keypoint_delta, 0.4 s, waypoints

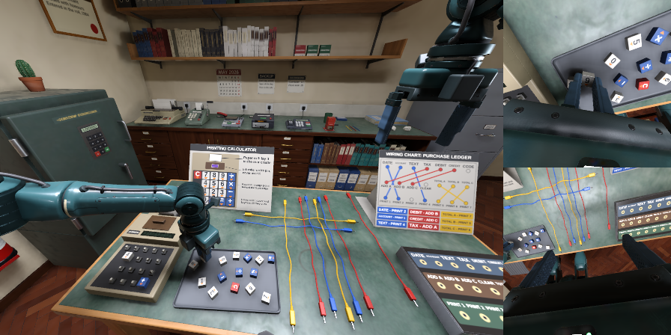R 325 121 321, 0 100 0, 100 0 -7, 110. L -138 462 292, 1 100 0, 80 0 -60, 19. Base. Camera 1318, 0 51 86, 100 0 0

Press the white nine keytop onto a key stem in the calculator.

R500500500 L405465511500501514500501487 B500500500
